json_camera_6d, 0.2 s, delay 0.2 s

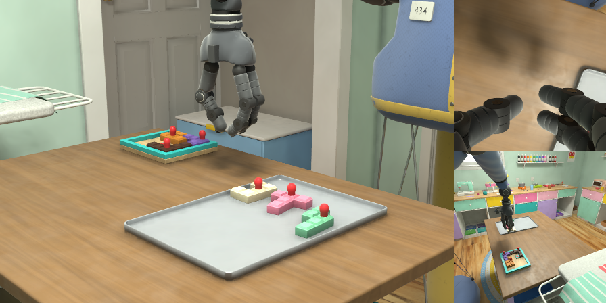R 3 -54 1297, 2 96 27, 82 14 -56, 16, tips 0 -20 177, 15 19 178, -15 19 178. Camera 408, -1 -96 -27
{"arm": {"position": [0.003, -0.054, 1.297], "rotation": [0.575, -0.239, 0.782, 0.818, 0.139, -0.559], "gripper": 0.016, "thumb": [0.000, -0.020, 0.177], "index": [0.015, 0.019, 0.178], "middle": [-0.015, 0.019, 0.178]}}

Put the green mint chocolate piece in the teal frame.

{"arm": {"position": [0.060, -0.021, 1.204], "rotation": [0.664, -0.211, 0.717, 0.747, 0.169, -0.643], "gripper": 0.016, "thumb": [0.000, -0.020, 0.177], "index": [0.015, 0.018, 0.178], "middle": [-0.015, 0.019, 0.178]}}
